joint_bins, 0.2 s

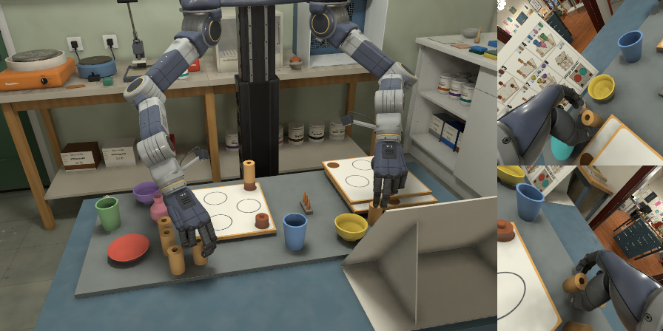R joints 41 63 -74 47 80 -50 -35, 657 -293 63, 0 0 -100, 87 50 0, 50, tips 15 14 124, 24 79 126, 6 79 125, -10 40 66, -21 39 60. L joints 40 57 -76 75 47 -57 12, 614 166 98, 0 0 -100, -94 34 1, 49, tips 15 -15 124, 23 -79 125, 7 -79 125, -10 -40 66, -22 -39 59. Torso joints 644. Base. Camera 1366 -284 649, -86 14 -48, 18 98 -3

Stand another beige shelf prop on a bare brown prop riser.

128 128 128 128 128 128 128 134 128 128 128 128 128 128 128 128 128 128 128 128 128 128 128 128 126 127 126 127 130 127 130 128 128 128 128 128 128 128 128 128 128 128 128 128 128 128 128 128 128 128
